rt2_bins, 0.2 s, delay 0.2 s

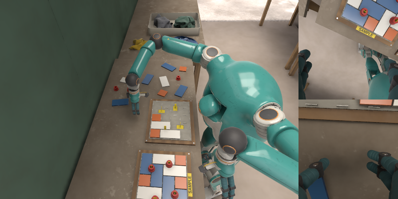R 478 -261 63, -2 -4 -100, 28 96 -5, 66, tips 0 -43 145, 12 41 146, -12 41 146. L 322 346 285, 0 0 -100, 0 -100 0, 126, tips 0 75 145, 12 -74 147, -12 -74 147. Base. Camera 598 570 995, -16 -67 -72, -96 29 -5

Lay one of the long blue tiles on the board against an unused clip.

0 146 97 126 131 126 131 120 128 128 128 128 128 128 128 128 128 128 128 128 128 128 128 0 128 128 128 128 128 128 128 128 128 128 128 128
